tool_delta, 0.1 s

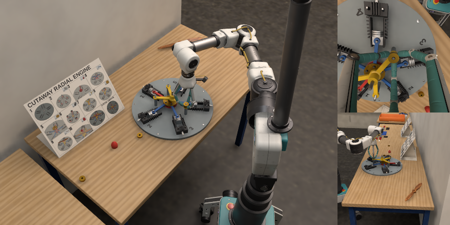R 81 1257 1143, 0 100 0, -49 0 -87, 22, tips 0 -17 198, 15 9 199, -15 9 198. Base. Camera 1346, 0 76 65, 100 1 0

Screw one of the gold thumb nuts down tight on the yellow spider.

R500500501500500508501t500499500i501501500m499500500
